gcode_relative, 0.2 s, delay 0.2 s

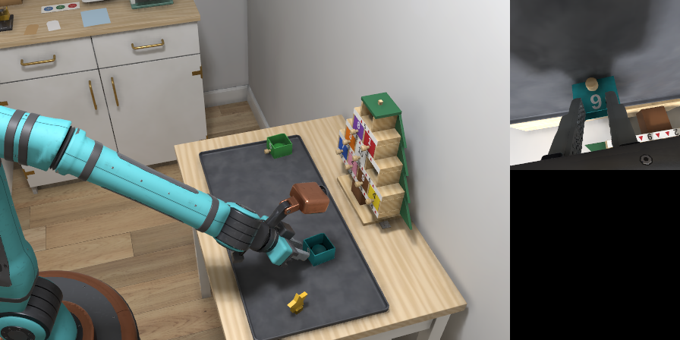R 730 -76 47, 68 17 -71, -25 97 0, 24. Camera 487 -849 1050, 13 72 -68, 98 -18 -1

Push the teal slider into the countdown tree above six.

G91 G1 X1.2 Y0.2 Z-2.0
